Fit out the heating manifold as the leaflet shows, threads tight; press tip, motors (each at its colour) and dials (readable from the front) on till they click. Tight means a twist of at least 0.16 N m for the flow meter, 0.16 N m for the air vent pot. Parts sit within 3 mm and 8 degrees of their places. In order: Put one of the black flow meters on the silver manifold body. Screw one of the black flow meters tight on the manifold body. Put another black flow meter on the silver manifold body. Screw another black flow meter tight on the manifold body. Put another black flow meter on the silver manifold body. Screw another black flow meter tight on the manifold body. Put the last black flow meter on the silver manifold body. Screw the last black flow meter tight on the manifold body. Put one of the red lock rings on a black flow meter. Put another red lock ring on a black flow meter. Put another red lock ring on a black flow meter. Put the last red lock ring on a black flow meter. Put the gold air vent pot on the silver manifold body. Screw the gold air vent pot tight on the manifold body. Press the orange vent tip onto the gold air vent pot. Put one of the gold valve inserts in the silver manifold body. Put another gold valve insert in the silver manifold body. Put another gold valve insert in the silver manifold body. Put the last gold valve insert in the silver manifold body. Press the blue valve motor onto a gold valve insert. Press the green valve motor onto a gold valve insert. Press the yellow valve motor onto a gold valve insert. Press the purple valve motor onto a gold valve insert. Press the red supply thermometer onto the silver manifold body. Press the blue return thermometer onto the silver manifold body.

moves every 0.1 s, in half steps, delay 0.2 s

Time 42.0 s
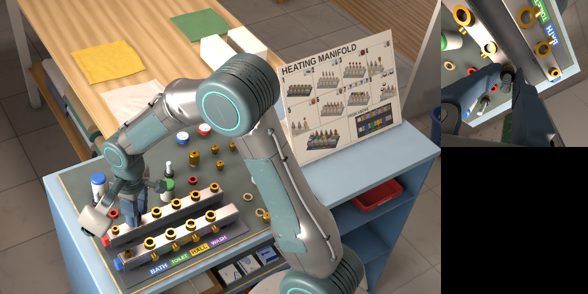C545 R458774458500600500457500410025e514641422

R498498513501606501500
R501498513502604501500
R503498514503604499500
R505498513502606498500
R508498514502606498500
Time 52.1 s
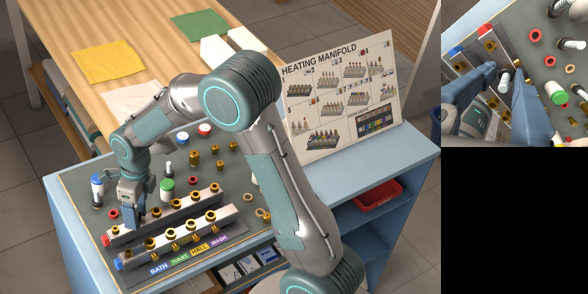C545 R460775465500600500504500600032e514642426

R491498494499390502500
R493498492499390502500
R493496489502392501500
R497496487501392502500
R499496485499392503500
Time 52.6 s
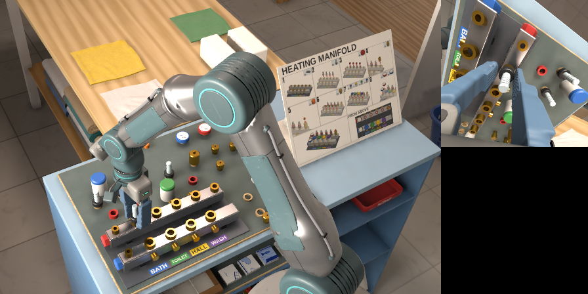C545 R457775464500600500416500554032e512643425

R503498487498392501500
R505498488500392500500
R506498487500392502500
R511498487497392501500
R514496490498392499500
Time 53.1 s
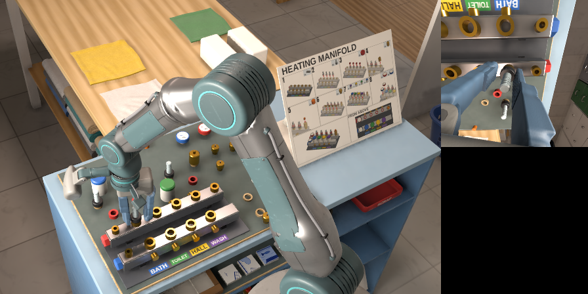C545 R456775460500600501410500456032e512642423

R517496491500390500500
R517496493498390501500
R516498498498392501500
R514498501500392500500
R516498502500392500500
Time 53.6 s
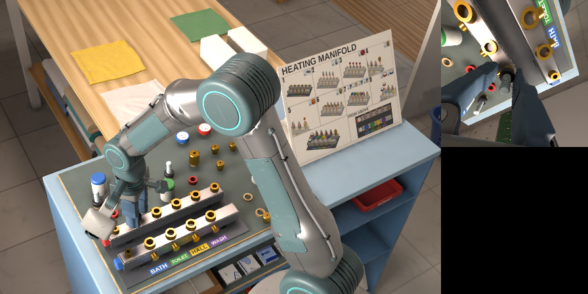C545 R459774458499600500493500400032e514640422

R517498506500392500500
R514498508500392500500
R510498510500390500500
R509498510500390500500
R507498512501392502500
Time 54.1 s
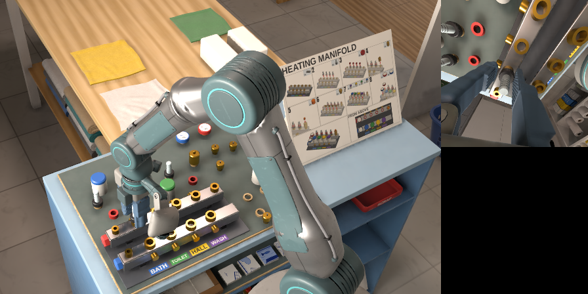C545 R462775459500600499582500442032e516640423

R504496513501392502500
R501496512502392500500
R499498512502396500500
R498498508500416500500
R496498503500442500486
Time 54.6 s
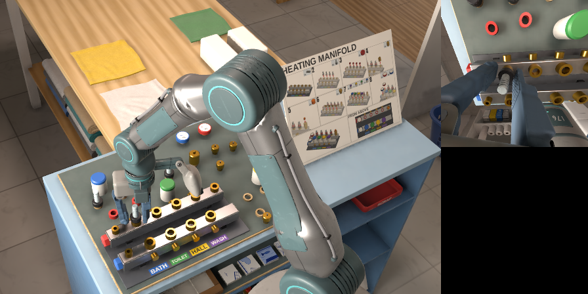C545 R463774463500600500591500540032e516641425

R497498500502470501500
R501496499501490501500
hold
hold
hold
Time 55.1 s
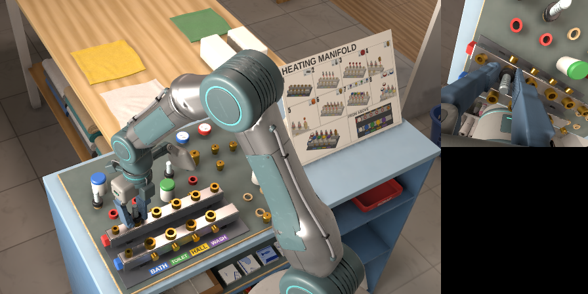C545 R462775464500600500570500571026e515641425

hold
hold
R507496496499546501500
R508496492499592501500
R509496489499610502500
R506496487498612499500
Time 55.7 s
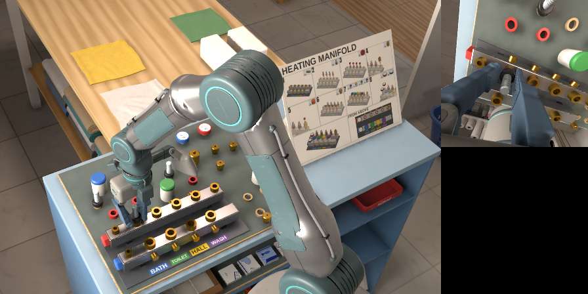C545 R462775463500600500589500545025e515641424

R503496488498612500500
R500496488500610500500
R498496490500608500500
R494496491498608501500
R494496494498610501500
